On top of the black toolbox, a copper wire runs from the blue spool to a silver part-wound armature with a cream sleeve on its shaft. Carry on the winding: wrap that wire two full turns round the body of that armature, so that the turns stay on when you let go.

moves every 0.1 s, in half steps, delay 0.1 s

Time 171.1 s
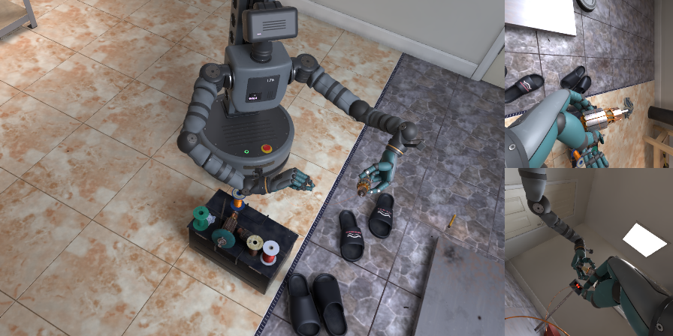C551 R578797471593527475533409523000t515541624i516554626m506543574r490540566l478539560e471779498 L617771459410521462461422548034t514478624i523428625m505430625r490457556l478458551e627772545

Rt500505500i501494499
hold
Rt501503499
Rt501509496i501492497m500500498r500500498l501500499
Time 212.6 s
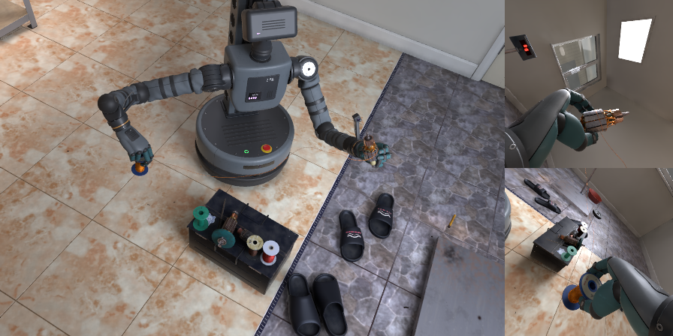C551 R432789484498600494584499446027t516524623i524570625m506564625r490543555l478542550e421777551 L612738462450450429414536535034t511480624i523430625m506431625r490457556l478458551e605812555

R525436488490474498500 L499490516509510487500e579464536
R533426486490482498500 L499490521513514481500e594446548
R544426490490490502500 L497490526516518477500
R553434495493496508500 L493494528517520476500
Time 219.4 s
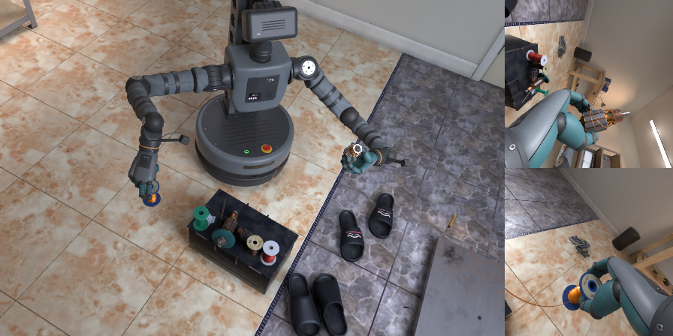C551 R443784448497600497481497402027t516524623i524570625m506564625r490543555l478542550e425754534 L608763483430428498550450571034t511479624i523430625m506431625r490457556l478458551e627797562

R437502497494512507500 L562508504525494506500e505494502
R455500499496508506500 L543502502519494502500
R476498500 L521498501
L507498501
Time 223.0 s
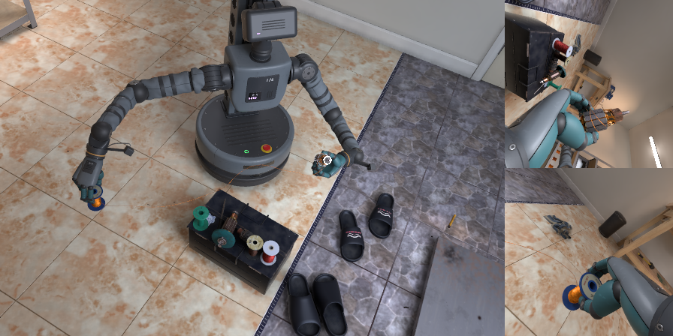C551 R396806456491599492473490404027t516524623i524570625m506564625r490543555l478542550e421771546 L587785493432427489549445568034t512479625i523429625m506431626r490457556l478458551e616815581

R490502487489502501500 L482476504467504491500
R488502488489502501500 L481476507464504490500
R488500488489504501500 L481476507464504490500
R490500487489504501500 L482476509465506492500
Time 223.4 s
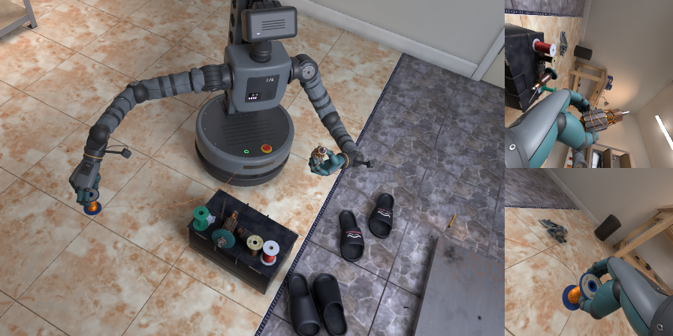C551 R394807453491599486471484406027t516524623i524570625m506564625r490543555l478542550e421771546 L583781494428431507548458577034t512479625i523429625m506431626r490457556l478458551e614815576

R489500485490502502500 L483478510465506492500
R489498485490502502500 L481480511464504490500
R491498486490502502500 L483482510466504489500
R491500486489504501500 L484482512467506491500
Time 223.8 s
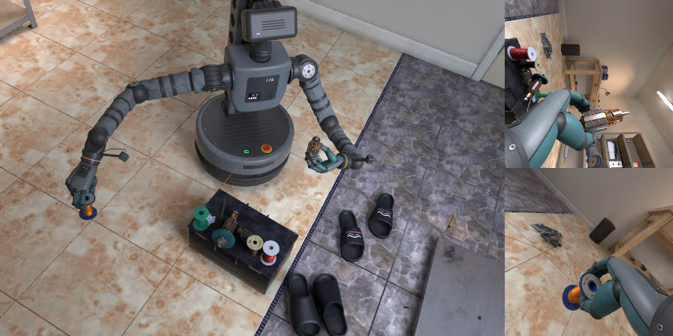C551 R391807449490597479469477408027t516524623i524570625m506564625r490543555l478542550e421770545 L579777497424442527548476584034t511479625i523429625m506431626r490457556l478458551e611815569

R491498486489504501500 L483484515467506491500
R491496486490502502500 L481486516466506489500
R491494486490502502500 L483486515466508489500
R490494485490502502500 L485488514466508489500
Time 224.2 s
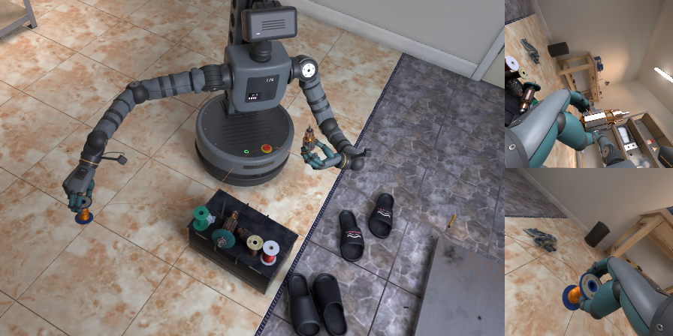C551 R389807445488595472468470410027t516524623i524570625m506564625r490543555l478542550e421770544 L574775500421457544551494586034t511479624i523430625m506431626r490457556l478458551e610814563

R490494485490504502500 L485492516466506489500
R493492486491504504500 L484492517468508489500
R493490486493502503500 L485494516468508489500
R491488486492502502500 L488496517468508489500
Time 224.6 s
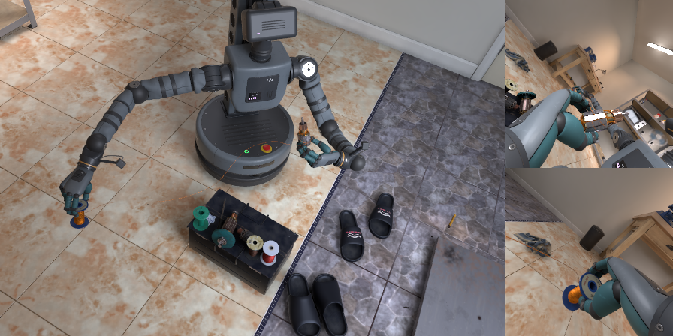C551 R387806441486593466466463413027t516524623i524570625m506564625r490543555l478542550e422768542 L571774504421477558557510582034t511479624i523430625m506431626r490457556l478458551e609812558

R493486486490502502500 L488498517467508487500
R494488487490502502500 L490500516467508487500
R494486487491504504500 L491502513469508486500
R494484487493504503500 L491504513469508486500
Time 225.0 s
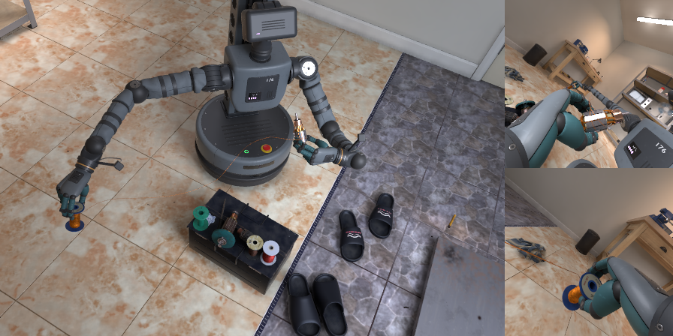C551 R385804437484590460465457417027t516524623i524570625m506564625r490543555l478542550e422765540 L568776507424501565563523574034t511479624i523430625m506431626r490457556l478458551e609809553

R496482486492502502500 L493506512469510486500
R496482486492502502500 L496508511471510485500e514480487
R496480486493502503500 L498510510470508483500e523476493
R497478488493502503500 L500510509470506483500e524474495
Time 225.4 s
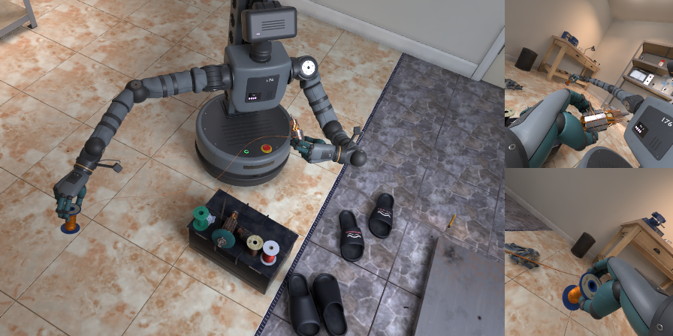C551 R384801434482588455465452420027t516524623i524570625m506564625r490543555l478542550e423761537 L567779510430525567572531563034t511479624i523430625m506431626r490457556l478458551e610805550

R496478491493502503500 L501512506471506481500e524472495
R496480491495502503500 L504514505471508481500e527470496
R496480491495502503500 L506516504473508480500e525470497
R497478493 L508516503473506480500e524470500
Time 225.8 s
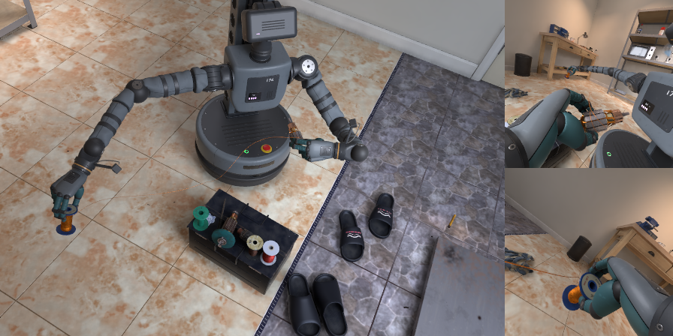C551 R383797431479585452465447423027t516524623i524570625m506564625r490543555l478542550e424759535 L567783511440549563580532551034t511479624i523430625m506431626r490457556l478458551e616799549

R498480496 L510516502474506477500e525468501
R498478496497502504500 L513518498474506477500e521470499
R500478496 L515518495475504476500e517474499
R501478497 L517518494475504476500e518472500
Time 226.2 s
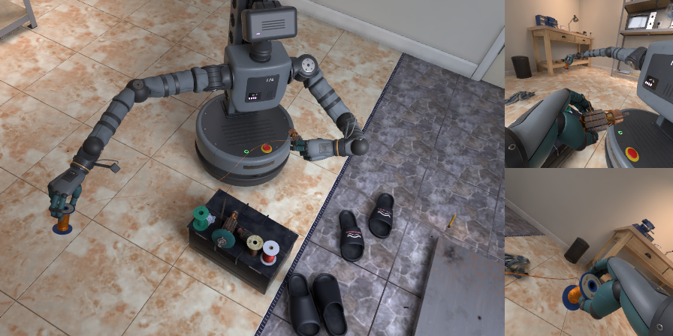C551 R382793429477584450465445424027t516524623i524570625m506564625r490543555l478542550e425757533 L570789510453571553587527541034t511479625i523430625m506431626r490457556l478458551e621793550

R500480500 L520516491476504474500e518470500
R503480501 L523516487476502474500
R503478501501498502500 L525516484478502473500
R503476501 L527514483480500472500
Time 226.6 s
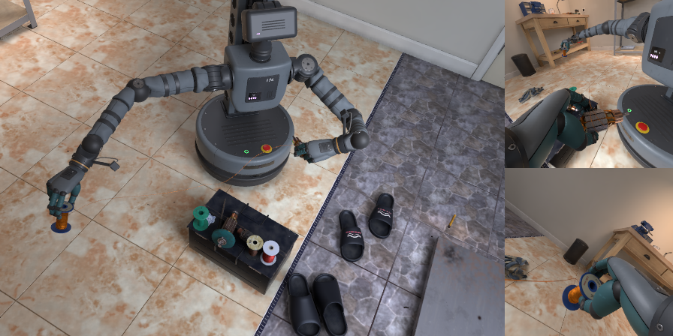C551 R382789428477584450465445424027t516524623i524570625m506564625r490543555l478542550e425756533 L575794507471587540592515536034t511479625i523430625m506431626r490457556l478458551e625787550

R504478503 L528510480479498470500
R506476504502500499500 L532510478479498470500
R507478506 L533508476482496471500
R507476506503498501500 L534508473484494470500e512470501
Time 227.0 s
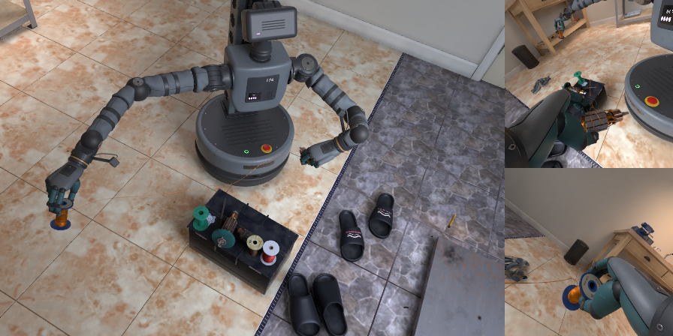C551 R383785429478585451466447423027t516524623i524570625m507564625r490543555l478542550e425755533 L582797502491596526593499536034t512479625i523429625m506431626r490457556l478458551e626783549

R505478506504498500500 L533506471483492468500e513464500
R504476509504498500500 L533504471484492470500
R507476510 L535504470484490470500
R507476510504498498500 L535502470485490469500
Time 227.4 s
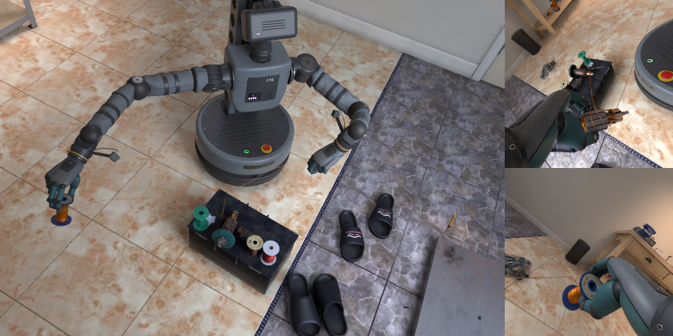C551 R384780430478586454467449421027t516524623i524570625m507564625r490543555l478542550e425754534 L591799495513598514589482542034t513479625i523429625m506431626r490457556l478458551e628777549

R506474513504498498500 L532502469485488469500
R506472513504498500500 L532502469486486471500
R506476513 L527500474488488475500
R505480511502498499500 L521500479491490480500i498520495m499517493
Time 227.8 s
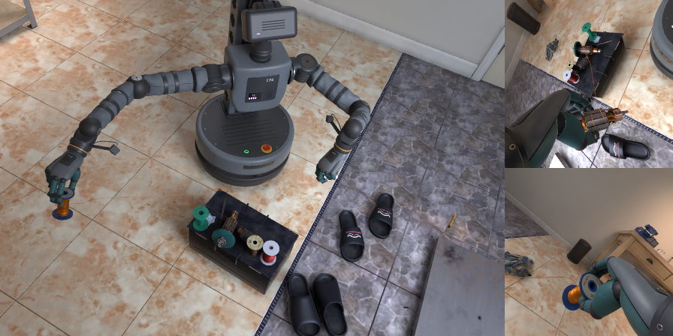C551 R385775432479588456468452419027t516524623i524570625m507564625r490543555l478542550e424754535 L599800488534594507578467553034t514479625i524429625m506431626r490457556l478458551e628775548

R504488509 L514500487494492487500
hold
L501496502499500498500
hold
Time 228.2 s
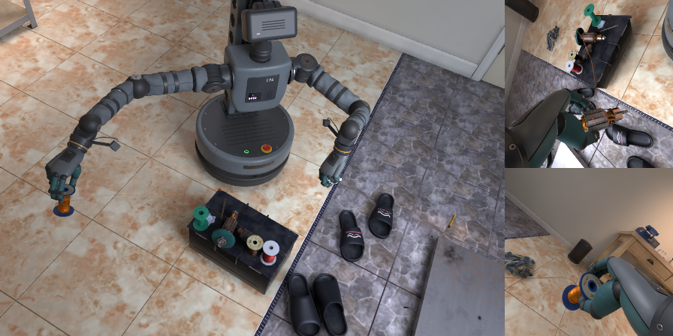C551 R386774433480588457468452418027t516524623i524570625m507564625r490543555l478542550e424755536 L601801485541591505573463558034t515479625i524428626m506431626r490457556l478458551e628774547

hold
hold
L502498499
R503490505501500502500 L506500495497496495500
R504484509503500501500 L512500488492492488500
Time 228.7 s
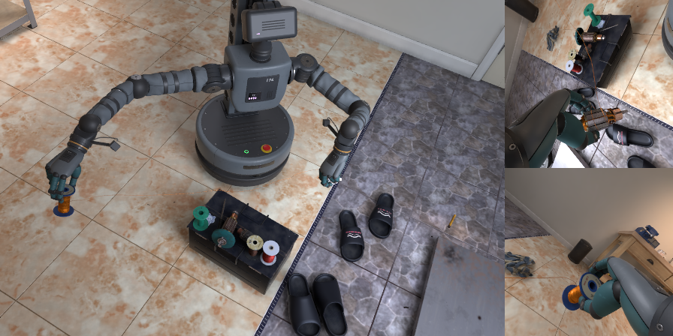C551 R386773433480588457468452418027t516524623i524570625m507564625r490543555l478542550e424755536 L602801485542590505572463558034t515479625i524428626m506431626r490457556l478458551e628774547

R504478514502500499500 L519500480489488481500
R504476518504498498500 L522504472487484477500
R506474522504498500500 L523504469486482476500
R506472522504500500500 L523504469484482475500
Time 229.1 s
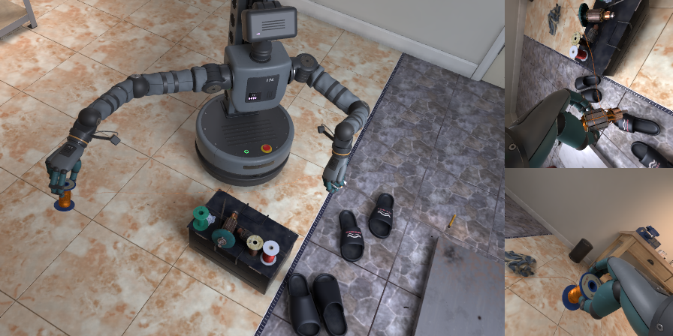C551 R386769436481589459469455416027t516524623i524570625m507564625r490543555l478542550e424755537 L606802479555584503560458568034t515479625i524428626m506431626r490457556l478458551e627773546

R506470522504500498500 L522504472483480477500
R507472523504498500500 L520504473482478480500
R505474524504498500500 L519504471481476483500
R507474523 L518506474482476484500
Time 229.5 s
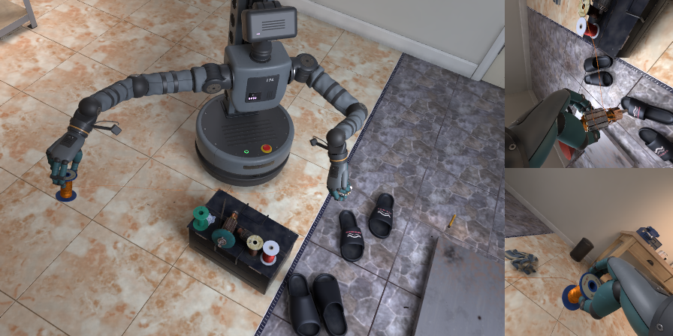C551 R387764441481590462469458415027t516524623i524570625m507564625r490543555l478542550e423756538 L612803473568574503540459582034t515479625i524428626m506431626r490457556l478458551e624773543

R507476523504498500500 L519506475481474487500
R507478523 L520504477480474490500
R507478523504500498500 L520504477479474492500
R507480523504500498500 L519504480480474494500
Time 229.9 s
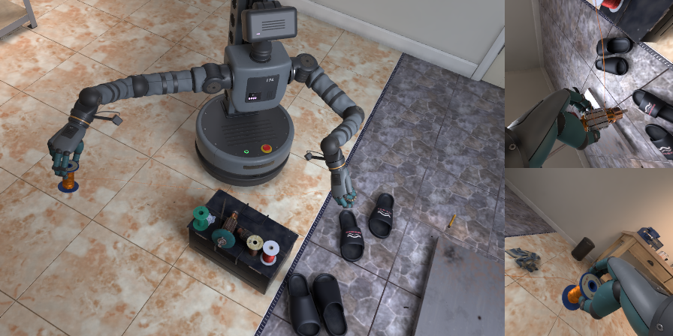C551 R389759445482592464470460413027t516524623i524570625m507564625r490543555l478542550e423757538 L616804467573568508519469593034t516479625i524428626m506431626r490457556l478458551e621775540

R505484520504498500500 L515502484483478497500
R504488514 L511500490488484497500
R503492507 L507500497
hold
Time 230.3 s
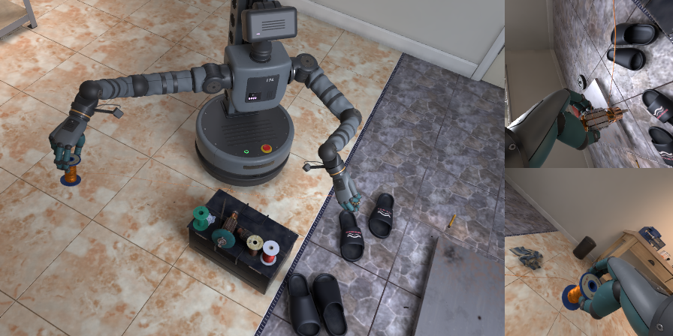C551 R390756449483593466471462412027t516524623i524570625m507564625r490543555l478542550e423757539 L619805464573567511504480598034t516479625i524428626m506431626r490457556l478458551e619777538

hold
hold
R501494506 L505498497496494500500
R503490512502500499500 L510500493489488501500
R508486516 L512502488485482501500
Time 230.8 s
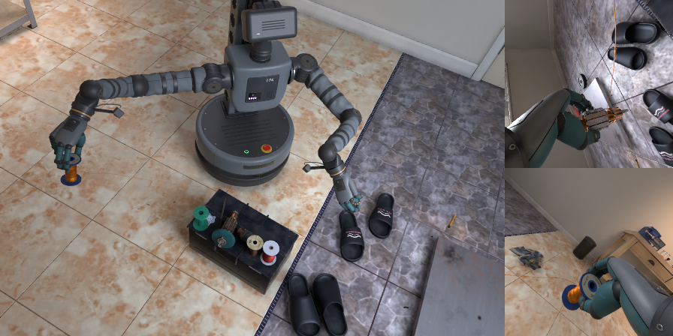C551 R390756449483593466471463412027t516524623i524570625m507564625r490543555l478542550e423757539 L620805464573567511502481598034t516479625i524428626m506431626r490457556l478458551e619777538

R509484520503498501500 L515502486480476500500
R508486521504498500500 L517502485478474500500
R508486521504498498500 L517502485477474502500
R509484520504498498500 L515504486475476503500
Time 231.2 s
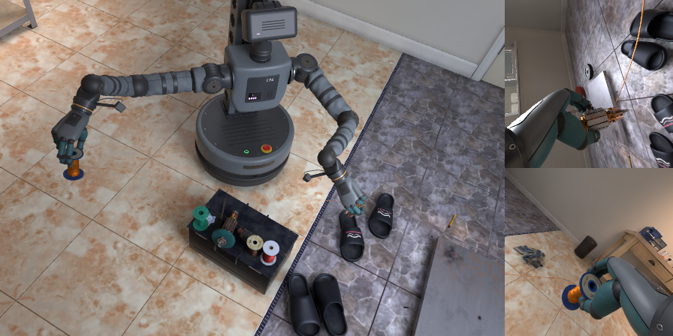C551 R391754453484594468471465411027t516524623i524570625m507564625r490543555l478542550e423757539 L623807461571569514485495599034t516479625i524428626m506431626r490457556l478458551e616778536

R508486521504498500500 L515504486475476503500
R508488521504498500500 L515502486476476505500t503463487m500518493
R508488521504498498500 L515500489476476505500
R509488520504498498500 L515502490476476505500
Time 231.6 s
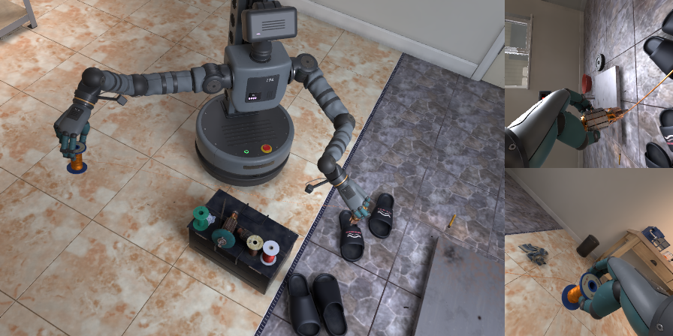C551 R393752457485595471473468409027t516524623i524570625m507564625r490543555l478542550e422757540 L626808457565575514464514592034t516479625i524429626m506431626r490457556l478458551e612781534

R509488520504498500500 L515504490477476507500
R509490520504498500500 L515502490477476507500
R509490520 L514502493477476507500
R509490520504498498500 L515502495477476507500
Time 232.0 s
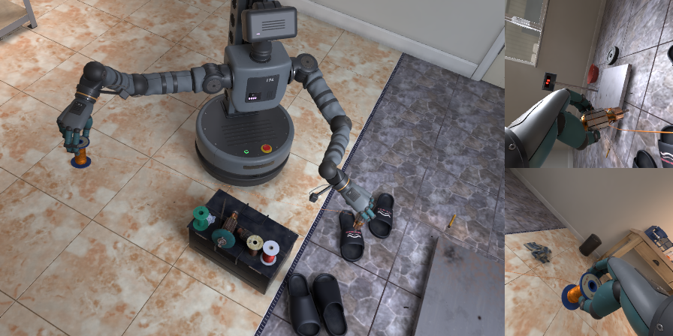C551 R395750461486596474474471408027t516524623i524570625m507564625r490543555l478542550e422757540 L628809455559580512449525582034t516479625i524429626m507431626r490457556l478458551e610782533

R511490519504498498500 L516502497477476507500
R510490517504498500500 L515502499477476507500
R510492517504496500500 L516502501479474508500
R510492517 L516502501479474508500
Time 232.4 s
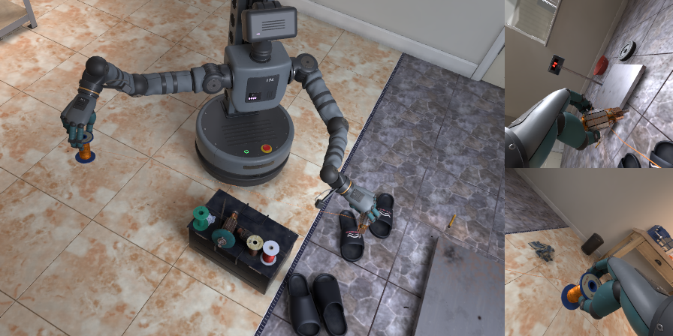C551 R397749464487596476475474407027t516524623i524570625m507564625r490543555l478542550e422757540 L631811454553585508434535566034t516479625i524429626m507431626r490457556l478458551e607783532

R510492515504498498500 L517500503478474510500
R509494514504498498500 L516500506478474510500
R510496515504498500500 L513500505478476510500
R507496514504498500500 L512500503479476512500
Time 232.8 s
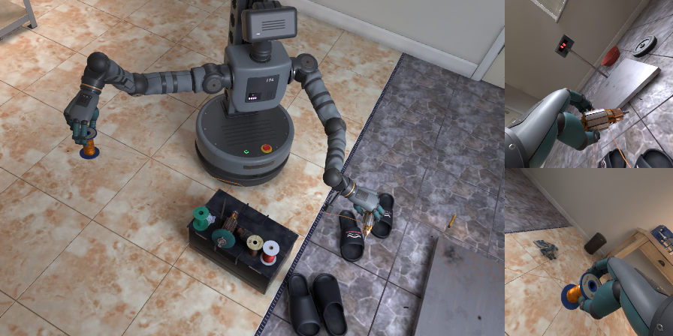C551 R399748467489597479477477406027t516524623i524570625m507563625r490543555l478542550e422757540 L634812454545589504420538546034t515480625i524429626m507431626r490457556l478458551e604782530

R506496513504498500500 L512498503478476515500
R503498512 L511496504479476517500
R502498513504498500500 L509496505481478516500
R501498511 L506496504485482514500
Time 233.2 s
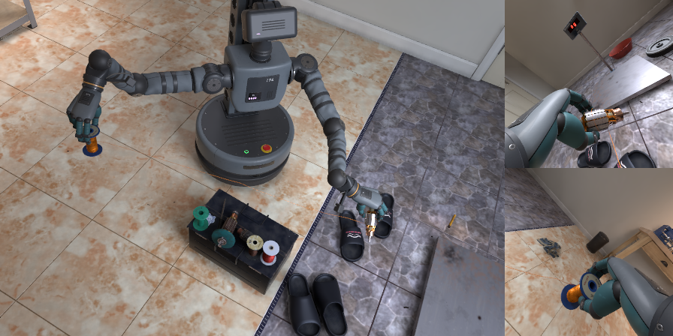C551 R400748470489598481478479405027t516524623i524570625m507563625r490543555l478542550e422757540 L636812454535594497409534524034t514480625i524430626m507432626r490457556l478458551e603782529

R499498507 L505496502489488510500
L504496503494494505500
hold
hold
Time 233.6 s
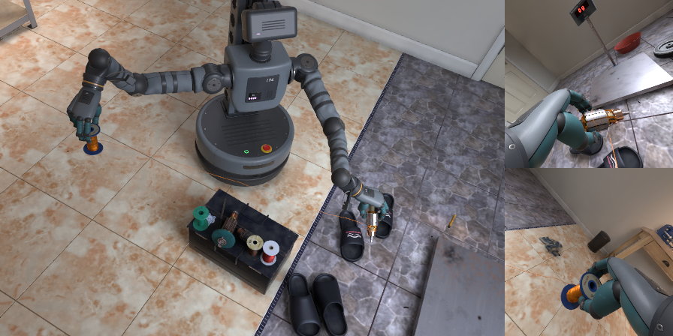C551 R400748471489598483479481404027t516524623i524570625m507563625r490543555l478542550e422757540 L636813454528596492405529513034t514480625i524430626m507432626r490457556l478458551e603781529

hold
hold
hold
R500498504 L503496501495496504500
R499500507503502501500 L503494501492492511500
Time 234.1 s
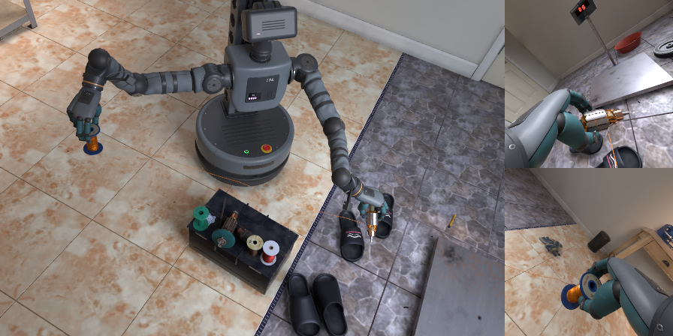C551 R400748471489598483479481404027t516524623i524570625m507563625r490543555l478542550e422757540 L636813454526596491404527511034t514480625i524430626m507432626r490457556l478458551e603781529

R497500508 L503494501487486515500
R497500508503502501500 L504494503483484521500
R495502509503502501500 L501494502483484524500
R493504508503502501500 L501492502483484526500
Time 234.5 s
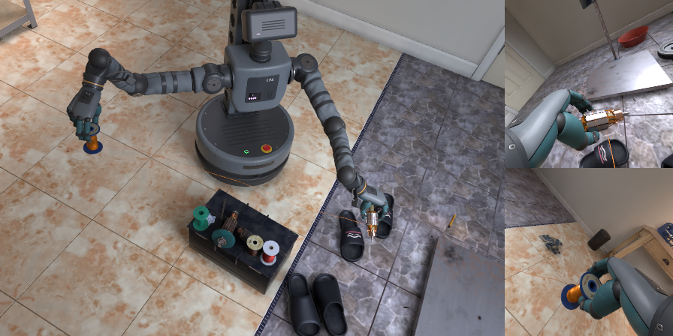C551 R400748473489598485477483404027t516524623i524570625m507563625r490543555l478542550e422757540 L636812454515597484401516500034t514480625i524430626m507432626r490457556l478458551e603780529

R490504507503502501500 L500490500483484526500e509486500
R490504507503504501500 L501488502484484527500e512486501
R490504507503504501500 L500488504486484527500e510488502
R490504507503504501500 L500486504487486528500
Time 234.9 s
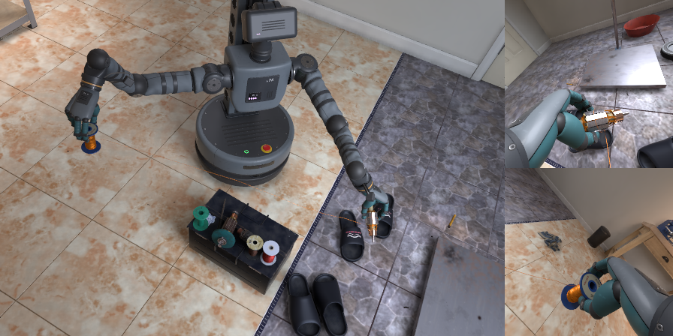C551 R398750474488599488475485404027t516524623i524570625m507563625r490543555l478542550e422757540 L635811454499596473401495487034t514480625i524430626m507432626r490457556l478458551e605778529

R489504505503502501500 L500484504487486528500
R489504505504502503500 L500486504487486528500
R489504505 L498484505488488530500
R488504503501504502500 L499482507488488530500
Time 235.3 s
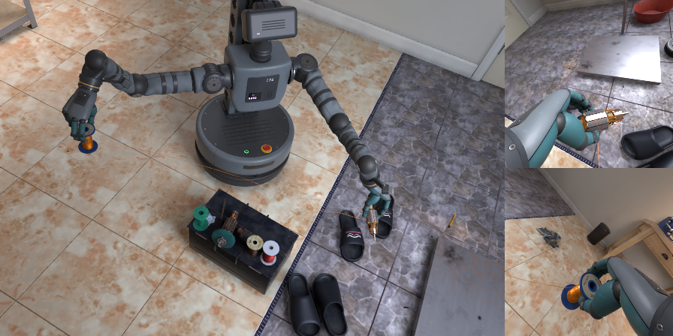C551 R395751475487599490474487404027t516524623i524570625m507563625r490543555l478542550e422757540 L634809454482591464406473478034t514480625i524430626m506432626r490457556l478458551e607777530

R486504504501504502500 L501480511488490530500
R486506504 L501482511488490530500
R490504502501502502500 L501486511492492526500
R492502502 L501488511495496518500
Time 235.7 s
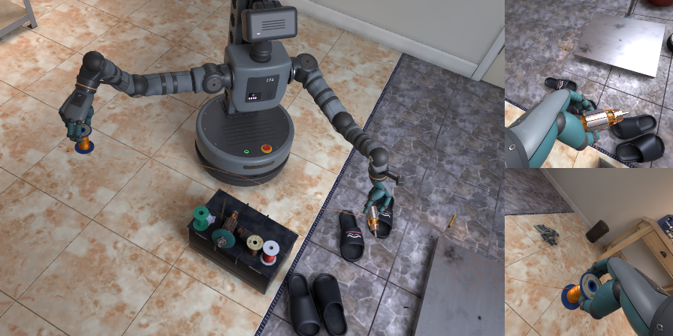C551 R392753475486599491472487405027t516524623i524570625m507563625r490543555l478542550e422758540 L634806455466582454417451474034t514480625i524430626m506432626r490457556l478458551e611776532

L501490506495498509500
hold
hold
Rt500525493
L501498502
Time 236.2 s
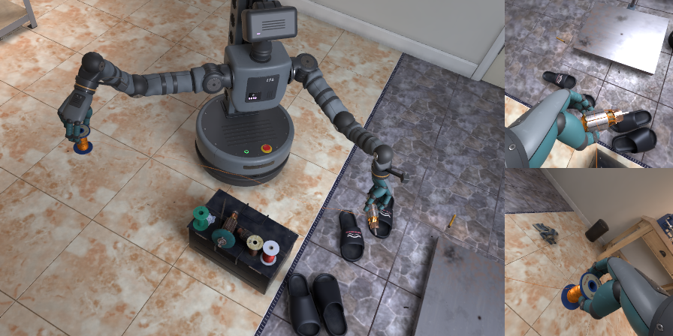C551 R391753475485599492472488405027t516524623i524570625m507563625r490543555l478542550e422758540 L633805456462579452421445473034t514480625i524430626m506431626r490457556l478458551e612777533

R501508502e500508500 L501506502e502508499
R501522502e500522500 L501522502e502522499
R501532502e500532500 L502532504e499532498
R500530504e500530500 L502530504e499532498
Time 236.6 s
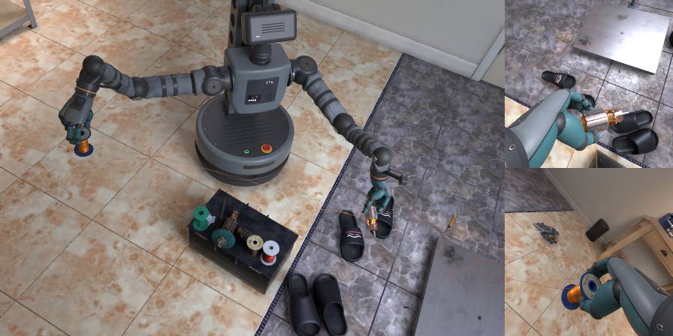C551 R391757475485599492472488405027t516524623i524570625m507563625r490543555l478542550e422761540 L633809456462579452421445473034t514480625i524430626m506431626r490457556l478458551e612779533

R500520504e500520500 L501516502e499520498
R501504502
hold
L501498502
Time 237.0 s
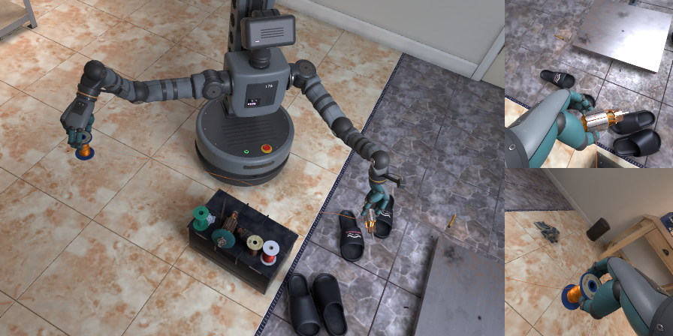C551 R391761475485599492472488405027t516524623i524570625m507563625r490543555l478542550e422766540 L633812456462579452421445473034t514480625i524430626m506431626r490457556l478458551e612784533

hold
hold
R498512490 L504492489495502498500
R495528476499502498500 L505486478490506494500
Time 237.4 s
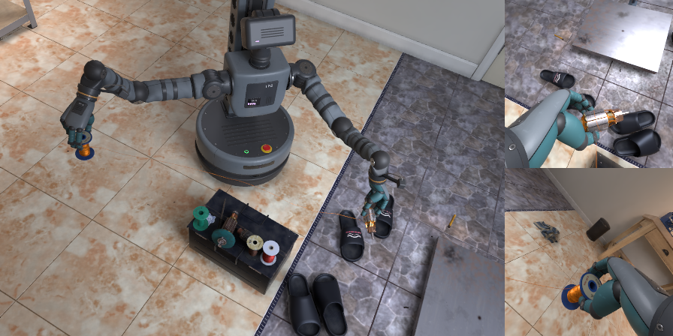C551 R391761475485599492472488405027t516524623i524570625m507563625r490543555l478542550e422766540 L633812456462579452421445474034t514480625i524430626m506431626r490457556l478458551e612784533

R494540469499504498500 L508482474489514485500
R498538472499504498500 L511482477492520477500
R503528479499504498500 L515486484498518472500
R506518488499502498500 L512494492506516471500
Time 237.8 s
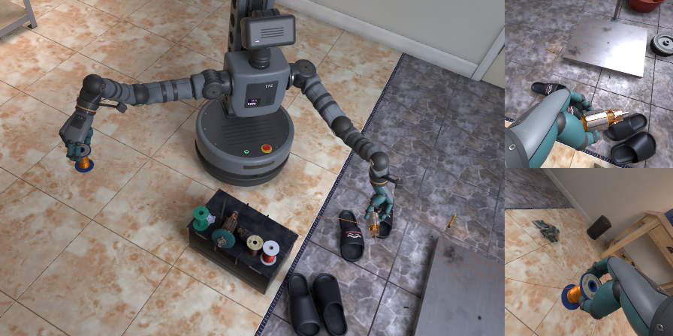C551 R391769468487599492469488406027t516524623i524570625m507563625r490543555l478542550e422768540 L635809450466581451412455487034t514480625i524430626m506431626r490457556l478458551e611782532

R510508493501500497500 L511500499510514469500
R511502495 L507502501510514469500
R510496498499500498500 L506504504512512470500
R511496499 L504504503515512471500
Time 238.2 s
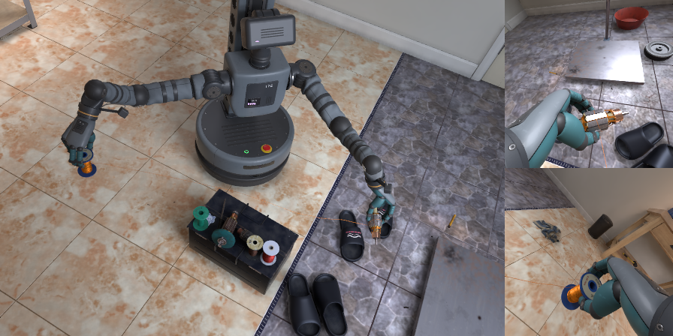C551 R393772466488599493468489406027t516524623i524570625m507563625r490543555l478542550e422769539 L638810450481590462403477494034t514480625i524430626m506432626r490457556l478458551e610781531

R511494499499500498500 L502504504515514471500
R511494499498500496500 L503504505516514473500
R511492499 L503504505516514473500
R508492498497498499500 L501502506516514473500
